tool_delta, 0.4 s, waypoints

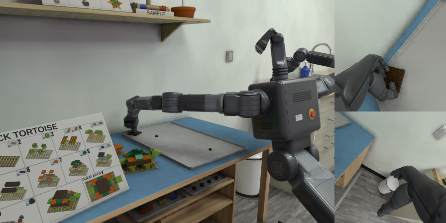R 677 251 1692, 0 100 0, -58 0 81, 96, tips 15 -12 123, 21 106 124, 4 106 125, -13 107 122, -28 104 102. L -194 502 1584, 0 100 0, 32 0 -95, 19, tips 17 -23 106, 17 -70 108, 6 -43 75, -10 -40 66, -22 -39 59. Base. Camera 1254, 0 23 97, 100 0 0

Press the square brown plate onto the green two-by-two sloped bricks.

R500500500500500500500 L500501506500500499493t500496500i501506500m500500500r500500500l500500499 B500499500
